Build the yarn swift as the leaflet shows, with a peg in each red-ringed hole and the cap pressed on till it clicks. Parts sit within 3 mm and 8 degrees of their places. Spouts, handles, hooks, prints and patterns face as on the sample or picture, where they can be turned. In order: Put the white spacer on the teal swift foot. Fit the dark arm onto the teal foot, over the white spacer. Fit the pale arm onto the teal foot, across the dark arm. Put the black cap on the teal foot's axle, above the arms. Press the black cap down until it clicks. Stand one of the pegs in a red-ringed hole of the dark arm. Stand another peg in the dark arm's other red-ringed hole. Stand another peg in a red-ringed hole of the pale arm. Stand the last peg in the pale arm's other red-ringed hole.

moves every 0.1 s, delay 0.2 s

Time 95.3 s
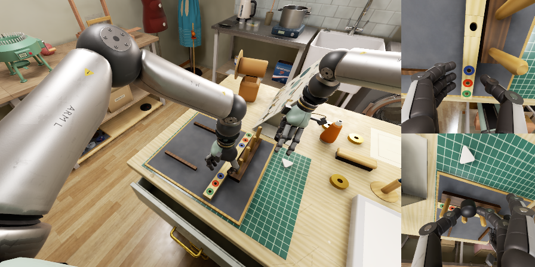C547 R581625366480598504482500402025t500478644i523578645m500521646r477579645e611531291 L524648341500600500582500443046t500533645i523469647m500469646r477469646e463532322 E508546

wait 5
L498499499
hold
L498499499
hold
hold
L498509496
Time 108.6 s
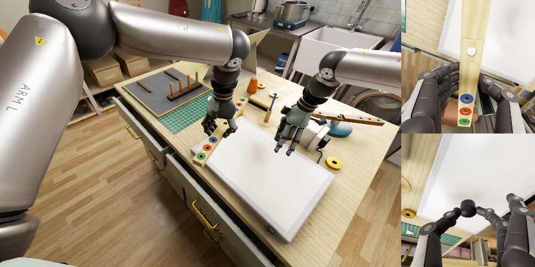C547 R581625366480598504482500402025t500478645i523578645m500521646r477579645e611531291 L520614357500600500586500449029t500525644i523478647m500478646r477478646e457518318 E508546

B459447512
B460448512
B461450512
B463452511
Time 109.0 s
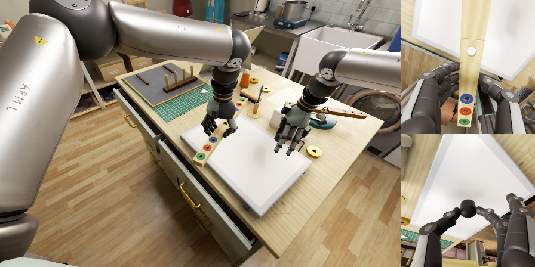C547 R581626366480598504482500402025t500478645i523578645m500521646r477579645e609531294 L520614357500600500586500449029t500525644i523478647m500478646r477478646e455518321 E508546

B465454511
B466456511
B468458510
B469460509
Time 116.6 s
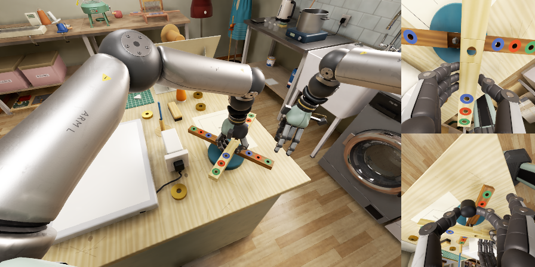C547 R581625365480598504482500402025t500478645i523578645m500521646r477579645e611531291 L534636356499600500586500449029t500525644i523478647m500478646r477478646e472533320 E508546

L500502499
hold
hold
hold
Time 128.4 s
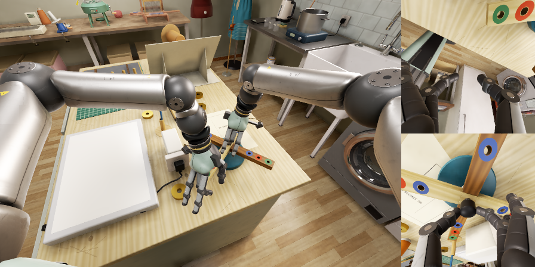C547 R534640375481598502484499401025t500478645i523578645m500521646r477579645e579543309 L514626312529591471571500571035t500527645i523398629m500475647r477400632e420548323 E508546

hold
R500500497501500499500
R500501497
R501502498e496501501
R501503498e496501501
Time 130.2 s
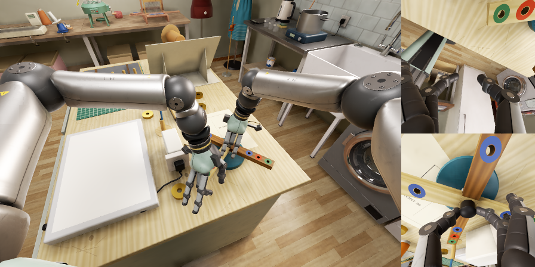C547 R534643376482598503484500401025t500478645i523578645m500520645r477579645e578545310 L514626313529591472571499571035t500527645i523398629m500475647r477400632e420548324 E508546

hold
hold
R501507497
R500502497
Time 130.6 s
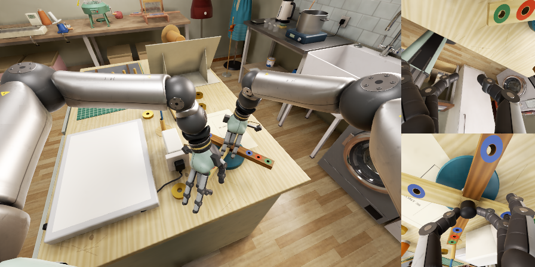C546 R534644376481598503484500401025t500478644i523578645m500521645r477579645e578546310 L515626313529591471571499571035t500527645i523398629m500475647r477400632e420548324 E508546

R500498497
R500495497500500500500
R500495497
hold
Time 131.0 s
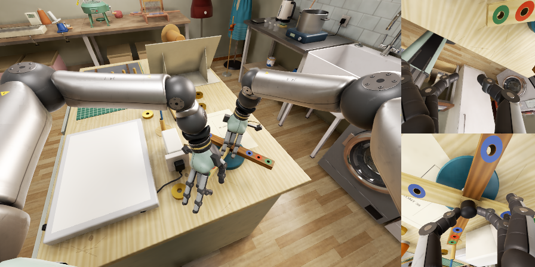C547 R534643375482598502484499401025t500479644i523578645m500521645r477579645e578545309 L515626313529591471571500571035t500527645i523398629m500475647r477400632e420548323 E508546

hold
hold
R500499498
hold
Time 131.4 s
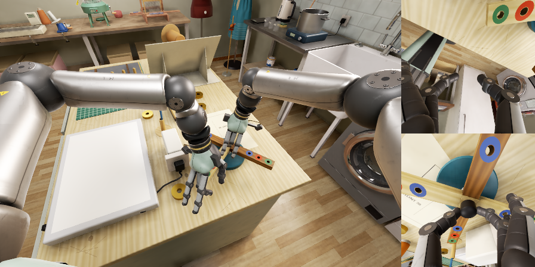C547 R534642375482598503484500401025t500479644i523578645m500522646r477579645e579544308 L514626312529591471571500571035t500527645i523398629m500475647r477400632e420548323 E508546

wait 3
R500499497
hold
hold
R500501498498500501500
R500502499496500501500
R500504499497500501500
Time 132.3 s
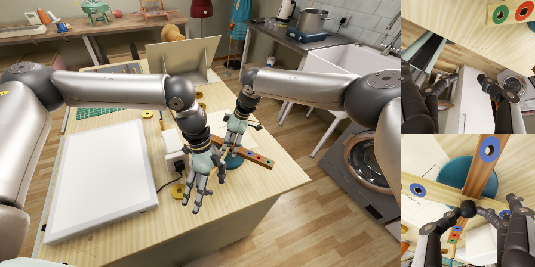C547 R534642375481598502484499401025t500479644i523578645m500521646r477579645e579544308 L514626312529591471571500571035t500527645i523398629m500475647r477400632e420548323 E508546

R499505499
R500505499
R500508499
R500510499
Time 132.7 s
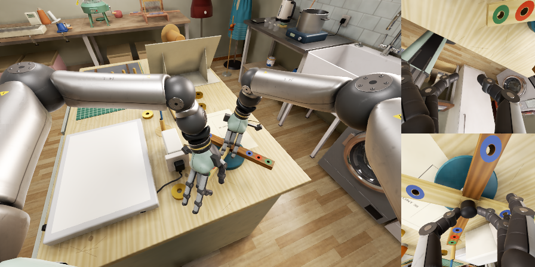C547 R534644375480598499484496401025t500479644i523578645m500522646r477579645e576546309 L514626312529591471571500571035t500527645i523398629m500475647r477400632e420548323 E508546

R500512500t500529486m500454473
R501514500
R501516500
hold
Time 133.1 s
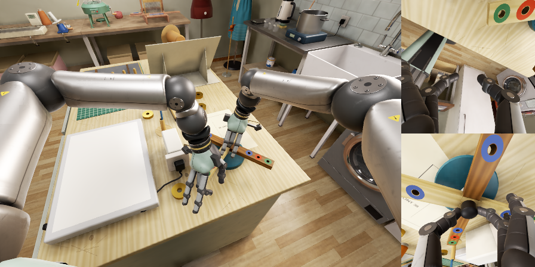C546 R534644377480598500484496401025t500480643i523578645m500522646r477579645e575547311 L514626313529591472571499571035t500527645i523398629m500475647r477400632e420548324 E508546

hold
hold
R500506497
R500502496
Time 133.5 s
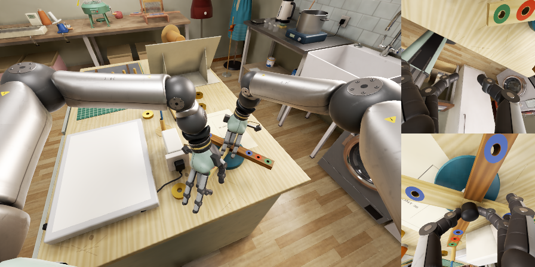C546 R534646377480598500484496401023t500482642i523578645m500522646r477579645e575548311 L515626313529591471571500571035t500527645i523398629m500475647r477400632e420548324 E508546

R500498496
R499494496
R499493496
hold
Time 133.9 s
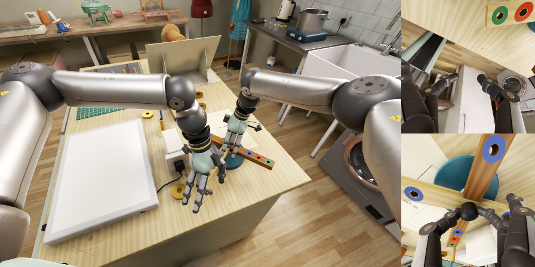C547 R534645375480598499484495401023t500480643i523578645m500521646r477579645e576547309 L514626313529591471571500571035t500527645i523398629m500475647r477400632e420548323 E508546

hold
Rt500529486m500456474
hold
hold
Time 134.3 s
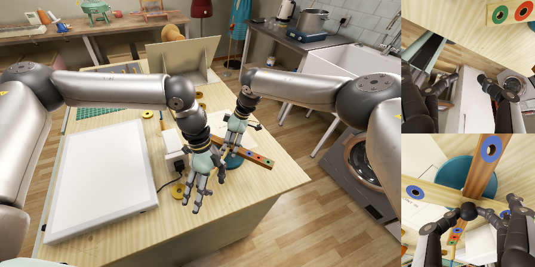C547 R534644375480598499484496401023t500480643i523578645m500521646r477579645e576546309 L514626312529591471571500571035t500527645i523398629m500475647r477400632e420548323 E508546

R500501498
R500503498
R500503497
hold
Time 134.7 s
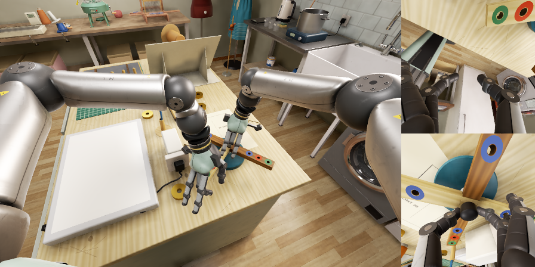C547 R534644375480598499484496401023t500480643i523578645m500521646r477579645e576546309 L514626312529591471571500571035t500527645i523398629m500475647r477400632e420548323 E508546

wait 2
Rt500516494m500475490
Rt500501500m500499500
Rt500499500m500501500
hold
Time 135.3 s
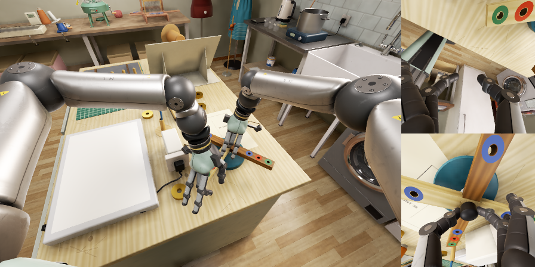C547 R534645375480598499484496401024t500479644i523578645m500521646r477579645e576546309 L514626312529591471571500571035t500527645i523398629m500475647r477400632e420548323 E508546

Rt500500499
Rm500501500
Rt500498500m500503500
Rt500498500
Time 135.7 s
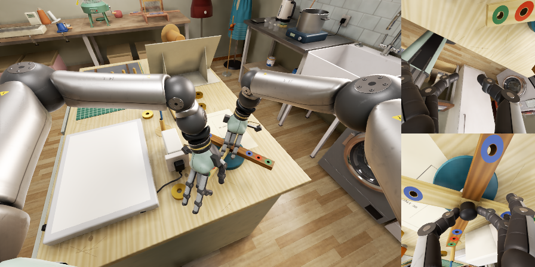C547 R534645375480598499484496401028t500477644i523578645m500523646r477579645e576546309 L514626312529591471571500571035t500527645i523398629m500475647r477400632e420548323 E508546

Rt500498500
hold
R500494498
R501485498
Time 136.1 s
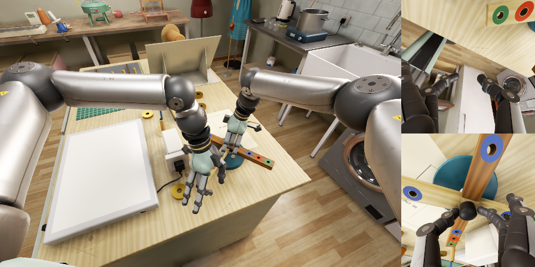C547 R534645375480598499484496401033t500475644i523578645m500525646r477579645e576546309 L514626312529591471571500571035t500527645i523398629m500475647r477400632e420548323 E508546

R501480498i500502499r500502499
R501482498i500504498r500504498
R500488497t500499500i500514492m500501500r500513492
R500494498t500498501i500514492r500514492
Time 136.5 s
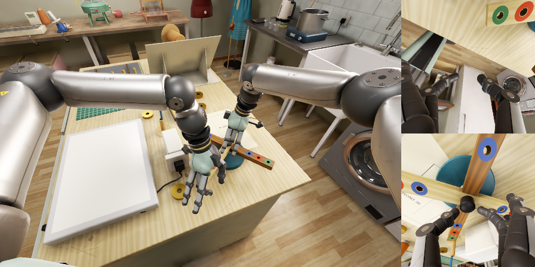C547 R534639375480598499484496401034t500474644i523579645m500526646r477580645e577543309 L514626312529591471571500571035t500527645i523398629m500475647r477400632e420548323 E508546

Ri500513491r500513491
Rt500498501i500512491m500501500r500511492
Ri500510493r500507494
Rr500508493
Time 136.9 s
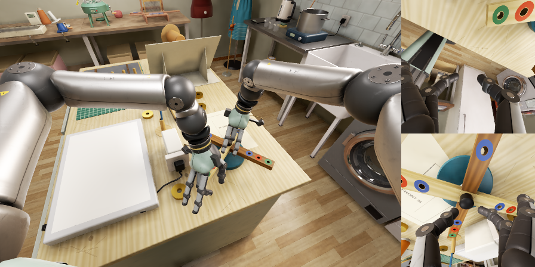C547 R534637375480598499484496401036t500472645i523594636m500526646r477595636e578542308 L514626312529591471571500571035t500527645i523398629m500475647r477400632e420548323 E508546

Rt500502500i500503497m500499500r500505496
Rt500505500m500496500
hold
Rt500505500m500496500
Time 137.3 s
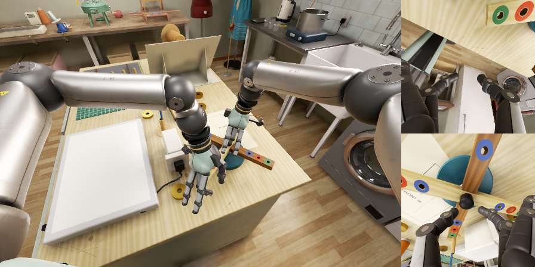C547 R534637375480598499484496401036t500473645i523601631m500526646r477601630e577542308 L514626312529591471571500571035t500527645i523398629m500475647r477400632e420548323 E508546

Rt500505500m500496500
Rt500505500m500496500
Rt500505500m500496500
Rt500505500m500496500
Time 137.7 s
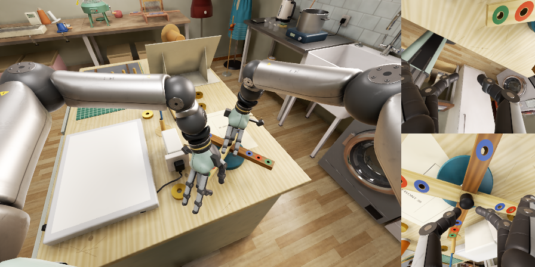C547 R534637375480598499484496401027t500478645i523599633m500522646r477602629e577542308 L514626312529591471571500571035t500527645i523398629m500475647r477400632e420548323 E508546

Rt500505500m500496500
Rt500505500m500496500
Rt500505500m500496500
Rt500504500m500496500
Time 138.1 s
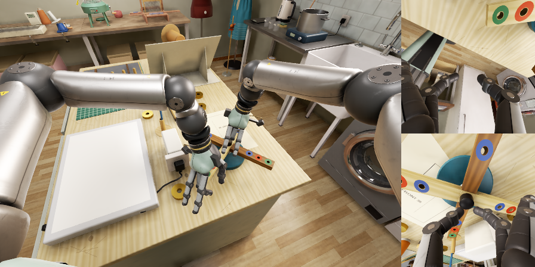C547 R534637375480598499484496401015t500484645i523599633m500517646r477602629e577542308 L514626312529591471571500571035t500527645i523398629m500475647r477400632e420548323 E508546

Rt500503500m500496500
Rm500496500
Rt500503499i500504497m500496499
Rt500509497i500501499m500488495r500497502
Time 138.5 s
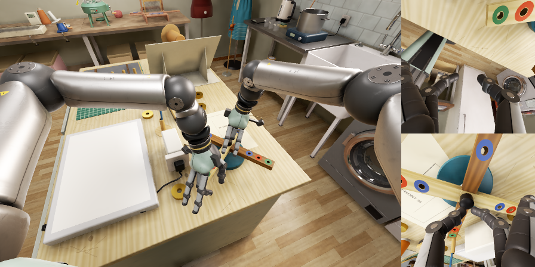C547 R534637375480598499484496401007t500488645i523599633m500513646r477602629e577542308 L514626312529591471571500571035t500527645i523398629m500475647r477400632e420548323 E508546

Rt500500501i500504497m500499500r500500499
R500502498t500503499i500501499m500495499r500499501
R500505498t500497501i500502498m500503502r500502498
R501506498
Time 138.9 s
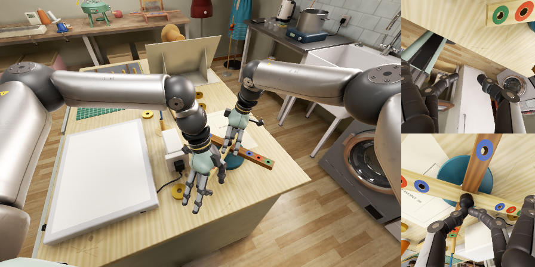C547 R534637375480598499484496401000t500491644i523602630m500507645r477601630e577542308 L514626312529591471571500571035t500527645i523398629m500475647r477400632e420548323 E508546

R501505499i500503497
R501506499
R501508499t500496501
R501510499t500495502
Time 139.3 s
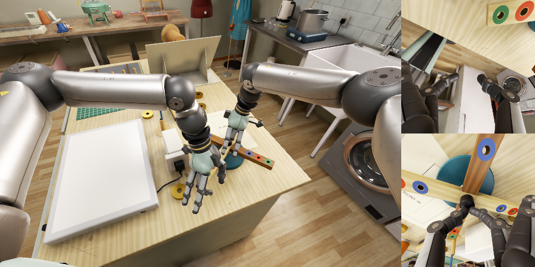C547 R534639375480598499484496401000t500492643i523600632m500509646r477602629e577543309 L514626313529591471571500571035t500527645i523398629m500475647r477400632e420548323 E508546

R501512499
R501514499i500503498
R502516499t500500501i500501499m500494498r500499501
R501518499t500505498i500498502m500488495r500497503
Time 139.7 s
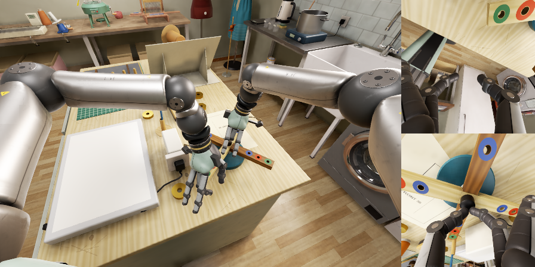C546 R534639377480598500484497401000t500492643i523600631m500510646r477602629e576544310 L515626313529591472571499571035t500527645i523398629m500475647r477400632e420548324 E508546

R502519499t500509496i500494505m500480491r500495504
R501519497t500509496i500494505m500479490r500494505
Rt500512495i500494505m500475488r500494505
Rt500514493i500494505m500472484r500494505
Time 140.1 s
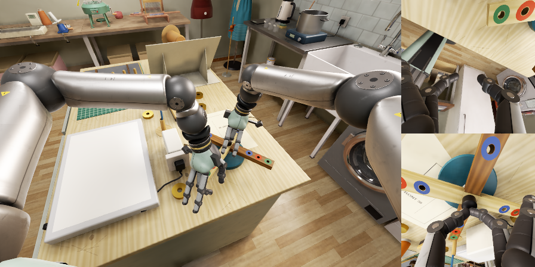C546 R534640378480598500484497401000t500495641i523598633m500508643r477599632e576545311 L515626313529591471571499571035t500527645i523398629m500475647r477400632e420548324 E508546

Rt500515492i500494504m500470483r500493505
Rt500515493r500493504
Rt500515493i500496502m500470483r500493504
R501516495t500515492i500495503m500469482r500493504
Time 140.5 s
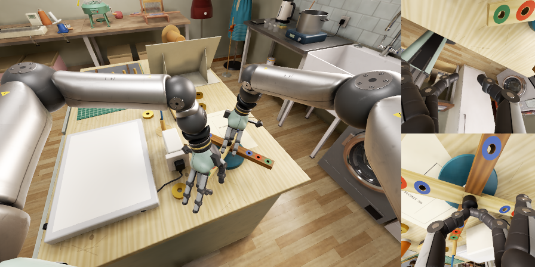C546 R534640378480598500484497401000t500496640i523590639m500507643r477591638e575545311 L515626313529591471571499571035t500527645i523398629m500475647r477400632e420548325 E508546

R501512494i500494503r500493504
R501508494i500494503r500493503
R501504493m500470482r500494503
R501501493t500515493i500495502m500471483r500496502
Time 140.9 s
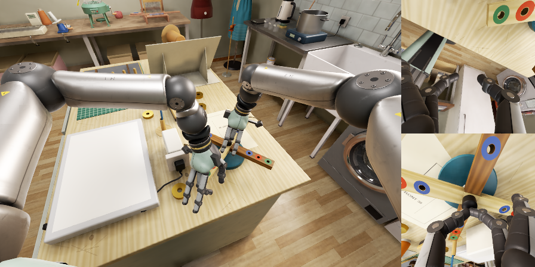C547 R534640377480598500484497401000t500496640i523584642m500507643r477583642e576544310 L515626313529591471571500571035t500527645i523398629m500475647r477400632e420548324 E508546

R501500494t500514493m500473484
Rt500513494i500496502m500475486
R501501495t500511495i500498501m500478488
Rt500509496m500481490
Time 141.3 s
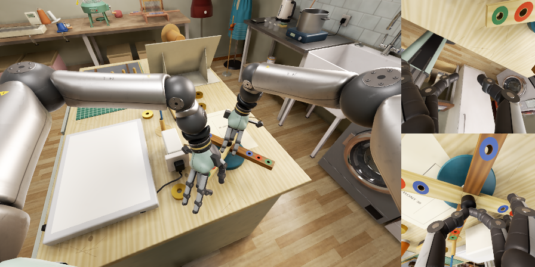C547 R534639375480598499484496401000t500495641i523579644m500506644r477578645e577543309 L514626312529591471571500571035t500527645i523398629m500475647r477400632e420548323 E508546

Rt500492503i500519489m500507502r500519489
R500499497t500489503m500510502r500520488
R500496497t500486503m500513502r500517489
Rt500481502i500511492m500513501r500511491
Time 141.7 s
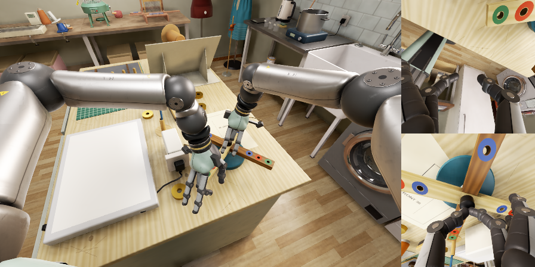C547 R534639375480598499484496401000t500493642i523587641m500508645r477587640e577543309 L514626313529591471571499571035t500527645i523398629m500475647r477400632e420548323 E508546

Rt500482501m500512500
Ri500505495m500511500
Rt500493500
Ri500503497
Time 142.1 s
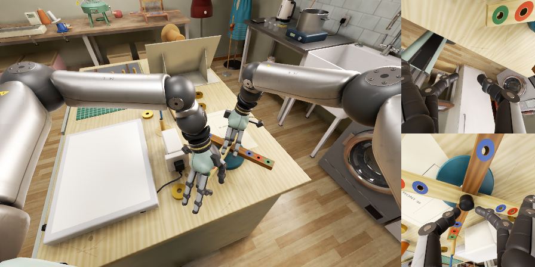C547 R534638375480598499484496401031t500474645i523601631m500523646r477601630e577543309 L514626312529591471571500571035t500527645i523398629m500475647r477400632e420548323 E508546

Ri500502498
hold
R501500499
R501505498
R500510498i500502498
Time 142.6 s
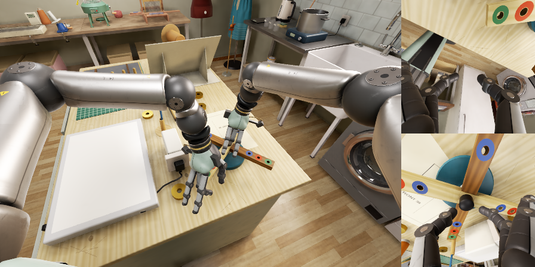C547 R534638375480598499484496401041t500470645i523598633m500529647r477602629e577543309 L514626312529591471571500571035t500527645i523398629m500475647r477400632e420548323 E508546

R500511498
R500508498
R501504498i500503498
hold
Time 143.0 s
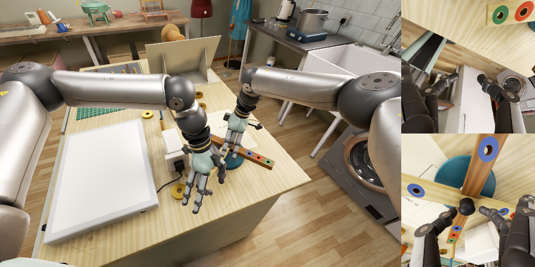C547 R534642375480598499484496401041t500469645i523597634m500529647r477602629e577545309 L514626312529591471571500571035t500527645i523398629m500475647r477400632e420548323 E508546

Ri500504497
Ri500504496
Rt500502500m500498500
Rt500505500m500495500
hold
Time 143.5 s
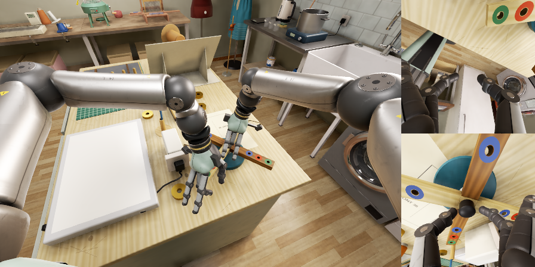C547 R534643375480598499484496401041t500469645i523600631m500529647r477602629e577546309 L514626312529591471571500571035t500527645i523398629m500475647r477400632e420548323 E508546

Rt500505500m500495500
Rt500505500m500495500
Rt500500499m500495500
Rt500499500m500495500
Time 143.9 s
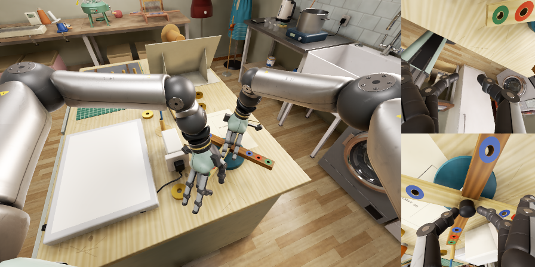C547 R534643375480598499484496401033t500473645i523598633m500524647r477602629e577546309 L514626312529591471571500571035t500527645i523398629m500475647r477400632e420548323 E508546

Rt500512496i500503497m500483494r500499501
Rt500525491i500500499m500468484r500497503
Rt500534484i500497502m500457473r500494505
Ri500496503r500494505
R500497498i500496503m500457473r500494505
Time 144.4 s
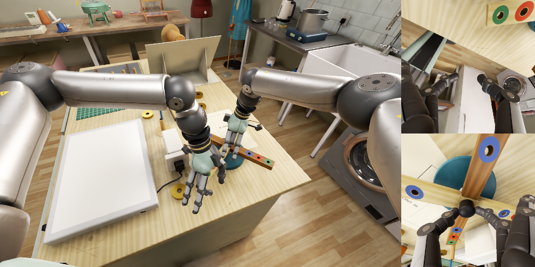C547 R534643375480598499484496401027t500475645i523597634m500519646r477602630e577546309 L514626312529591471571500571035t500527645i523398629m500475647r477400632e420548323 E508546

R500496498r500494505
R500496498i500499500r500493505
Rr500493504
Rr500493504
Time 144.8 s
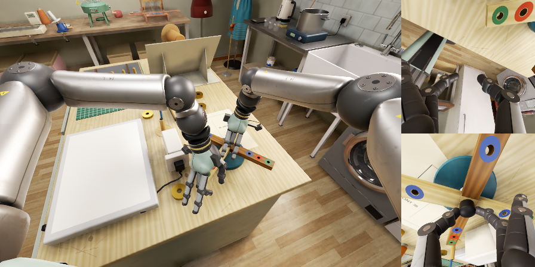C547 R534643374480598499484496401025t500476644i523589640m500520646r477595636e577546309 L514626312529591471571500571035t500527645i523398629m500475647r477400632e420548323 E508546

Ri500502498r500493504
Rr500493504
Rr500493504
Rt500525490i500504498m500465482r500496502
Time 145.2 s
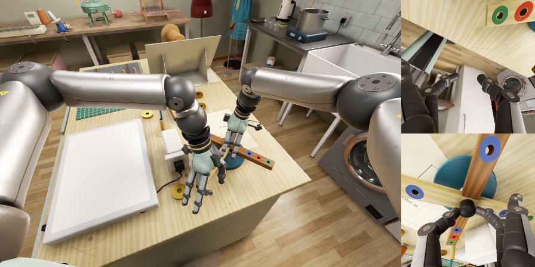C547 R533643374480598499484496401025t500476644i523585643m500520646r477586641e577546309 L514626312529591471571500571035t500527645i523398629m500475647r477400632e420548323 E508546

Rt500509498i500502499m500487496r500501499
Rt500499500i500501500m500500501r500504498
Rm500500499
Rt500500499m500500499
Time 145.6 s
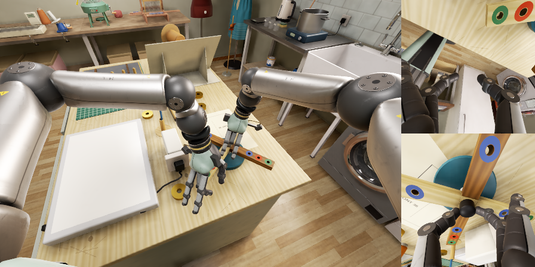C547 R533643374480598499484496401026t500476644i523586642m500520647r477581644e577545309 L514626312529591471571500571035t500527645i523398629m500475647r477400632e420548323 E508546

Rt500500499i500498501m500500499
Rt500497500i500502499m500503500r500504498
Rt500494500i500508495m500507500r500508495
Rt500494500i500511493r500512492
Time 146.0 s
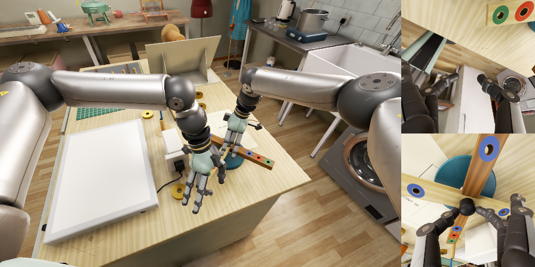C547 R533642375480598499484496401031t500474644i523584643m500522647r477585642e577545309 L514626312529591471571500571035t500527645i523398629m500475647r477400632e420548323 E508546

Rt500496501i500507495r500512492
R501497497t500500501i500509493r500509493
R503488496500501500500t500501500r500506495
R508479495501503500500i500506495r500504496
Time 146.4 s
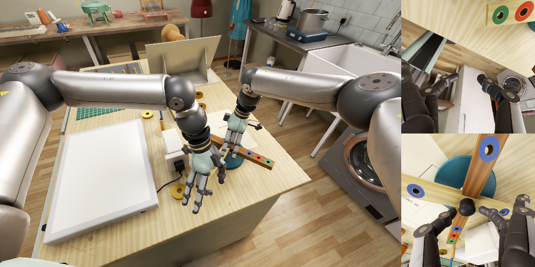C547 R534642375480598499484496401042t500468645i523592638m500529647r477598633e577545309 L514626312529591471571500571035t500527645i523398629m500475647r477400632e420548323 E508546

R518478490502508500500i500504496
R530482485503512501500i500504496e541487486
R539486481503514502500i500504496r500502498
R545488479503516502500i500502498
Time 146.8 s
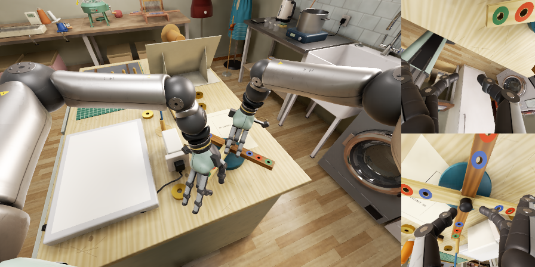C547 R539635372480598503476498403041t500470645i523597634m500529647r477600632e585541307 L515626312529591471571500571035t500527645i523398629m500475647r477400632e420548323 E508546

R545491479503517502500
R545492479504517503500
R544493479504516504500i500504497
R544493479503516504500e541503463
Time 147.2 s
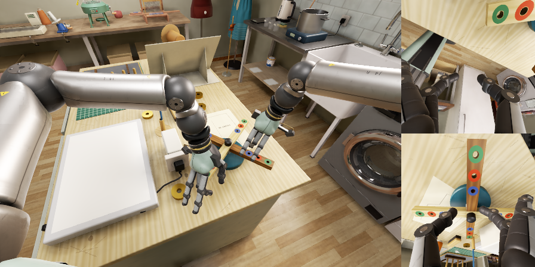C547 R558631364479597513453502412041t500470645i523596635m500529647r477599632e608538296 L514626312529591471571500571035t500527645i523398629m500475647r477400632e419548323 E508546

R544493479503516504500i500505496e536503462
R543493480503516504500i500504496e533504460
R540493481503515504500i500504497
R536494482503513504500
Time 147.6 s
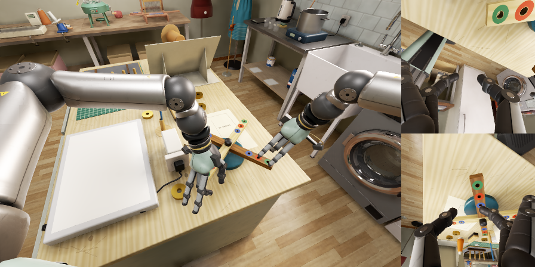C547 R578628356477594524432503426041t500470645i523599632m500529647r477599632e628539278 L514626313529591471571500571035t500527645i523398629m500475647r477400632e419548323 E508546

R530495485502511504500
R523496488501509503500
R512497493
R503498498
